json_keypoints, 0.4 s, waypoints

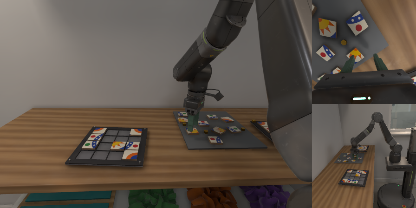R 563 71 61, -1 0 -100, -84 55 1, 57. Base. Camera -71 276 387, 94 -7 -34, -6 -100 3
{"arm": {"points": [564.0, 70.7, 180.6, 595.4, 50.0, 60.4, 531.0, 92.0, 60.9]}, "base": [0.0, 0.0, 0.000]}

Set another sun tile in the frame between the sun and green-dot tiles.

{"arm": {"points": [595.2, -44.7, 173.1, 622.2, -71.2, 52.9, 567.4, -17.2, 53.3]}}
